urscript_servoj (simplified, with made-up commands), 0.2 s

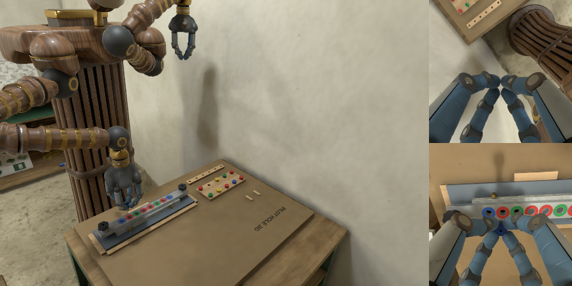R joints 67 92 -111 140 74 -75 44, 440 -270 153, 1 0 -100, 86 51 1, 16, tips 0 -18 178, 19 0 179, 0 18 178, -17 -1 178. L joints -61 107 31 135 -148 -112 -6, 288 252 622, 0 0 -100, 0 -100 0, 10, tips 0 14 179, 14 0 178, 0 -15 179, -14 0 178. Torso joints 416. Base. Camera 1169 -782 867, -49 74 -46, 82 57 4
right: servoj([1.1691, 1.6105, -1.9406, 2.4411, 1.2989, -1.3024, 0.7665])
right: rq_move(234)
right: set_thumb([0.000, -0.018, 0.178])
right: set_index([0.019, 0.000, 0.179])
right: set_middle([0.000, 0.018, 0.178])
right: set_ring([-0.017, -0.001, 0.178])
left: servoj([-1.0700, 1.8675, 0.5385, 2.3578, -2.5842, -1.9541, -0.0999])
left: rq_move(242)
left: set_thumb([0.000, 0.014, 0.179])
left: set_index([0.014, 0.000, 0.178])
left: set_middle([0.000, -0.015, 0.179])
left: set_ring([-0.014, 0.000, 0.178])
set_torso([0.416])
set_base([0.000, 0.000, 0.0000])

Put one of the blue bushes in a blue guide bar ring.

right: servoj([1.2245, 1.6168, -1.9704, 2.4307, 1.2923, -1.2778, 0.6585])
right: rq_move(254)
right: set_thumb([0.000, -0.009, 0.174])
right: set_index([0.005, -0.002, 0.170])
right: set_middle([0.002, 0.004, 0.171])
right: set_ring([-0.003, 0.001, 0.170])
left: servoj([-1.0681, 1.8665, 0.5420, 2.3581, -2.5808, -1.9526, -0.0997])
left: set_index([0.015, 0.000, 0.179])
left: set_ring([-0.015, 0.000, 0.179])
set_base([0.000, 0.000, -0.0002])
